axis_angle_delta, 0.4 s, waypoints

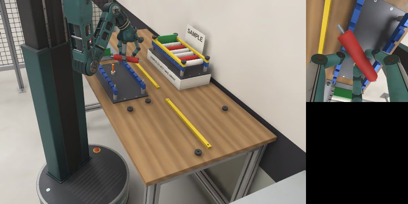R 104 258 146, 1 0 -100, -63 -78 0, 35, tips 0 -25 152, 24 14 155, -21 12 152. Base. Camera 865 -731 756, -42 70 -57, 83 55 7

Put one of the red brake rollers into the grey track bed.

position: -5.9 1.0 -3.6; rotation: -0.10 -0.10 0.99 25.0; gripper: 2.0; thumb: 0.0 0.5 -0.2; index: -1.1 -0.6 -0.4; middle: 0.6 -0.4 -0.2
base: 0.0 0.0 0.0
